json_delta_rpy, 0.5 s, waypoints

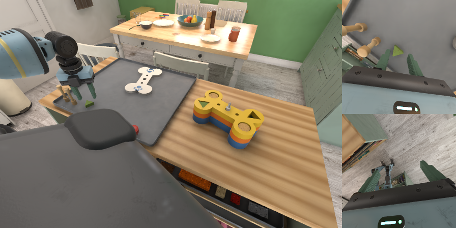R 383 -360 231, 1 0 -100, 0 -100 0, 110. L 259 662 52, 0 0 -100, 83 -55 0, 47. Base. Head 46 46. Camera 155 58 465, 49 50 -72, 72 -70 0

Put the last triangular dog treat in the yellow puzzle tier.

{"right": {"position": {"x": -0.5, "y": -0.2, "z": -0.9}, "rotation": {"roll": -0.1, "pitch": 0.4, "yaw": 0.0}}, "left": {"position": {"x": -2.8, "y": -2.9, "z": -24.0}, "rotation": {"roll": 0.0, "pitch": -0.5, "yaw": -1.0}}, "base": {"forward": 0.0, "left": 0.4, "turn_left": 0.0}}
